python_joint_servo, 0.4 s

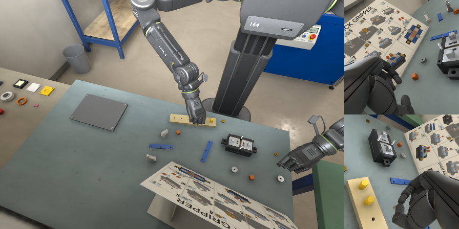R joints 86 60 -115 114 56 -31 29, 473 -185 63, -1 -1 -100, 75 66 -1, 0, tips 14 31 90, 16 44 92, 5 37 57, -8 34 51, -18 34 46. L joints 78 49 -104 96 75 -18 8, 564 131 80, 12 -18 -98, -68 70 -22, 13, tips 14 -21 91, 14 -58 91, 5 -37 63, -8 -34 55, -18 -33 50. Torso joints 787. Base. Camera 855 -163 677, -52 -17 -84, -30 95 -1
right.servo_j([1.495, 1.049, -2.005, 1.991, 0.986, -0.541, 0.513])
right.gripper.move(0.000)
right.move_thumb(0.014, 0.031, 0.090)
right.move_index(0.016, 0.044, 0.092)
right.move_middle(0.005, 0.037, 0.057)
right.move_ring(-0.008, 0.034, 0.051)
right.move_little(-0.018, 0.034, 0.046)
left.servo_j([1.366, 0.859, -1.817, 1.669, 1.316, -0.321, 0.134])
left.gripper.move(0.013)
left.move_thumb(0.014, -0.021, 0.091)
left.move_index(0.014, -0.058, 0.091)
left.move_middle(0.005, -0.037, 0.063)
left.move_ring(-0.008, -0.034, 0.055)
left.move_little(-0.018, -0.033, 0.050)
torso.move(0.787)
base.move(0.000, 0.000, 0.000)

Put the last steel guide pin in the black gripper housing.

right.servo_j([1.470, 0.744, -1.918, 1.901, 0.904, -0.659, 0.743])
right.move_thumb(0.015, 0.034, 0.089)
right.move_index(0.016, 0.042, 0.090)
left.servo_j([1.366, 0.860, -1.817, 1.670, 1.315, -0.320, 0.134])
left.move_thumb(0.014, -0.021, 0.090)
left.move_index(0.014, -0.057, 0.091)
left.move_little(-0.017, -0.032, 0.050)
